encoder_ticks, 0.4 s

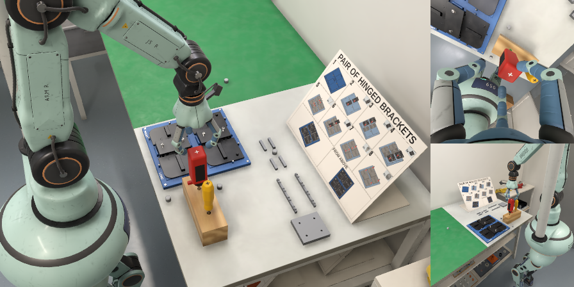R joints -3 -2 135 0 42 95, 304 20 1046, 0 1 -100, -3 -100 -1, 61, tips 0 -42 146, 32 19 146, -33 19 147. Torso joints 310. Base. Camera 72 -754 1927, 24 63 -74, 93 -36 -1
2011,2026,3583,2054,2525,3125,61,0,-42,146,32,19,146,-33,19,147,310,0,0,2048

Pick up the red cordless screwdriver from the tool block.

2017,2031,3585,2041,2516,3130,66,0,-41,147,36,21,146,-36,21,147,310,0,0,2048
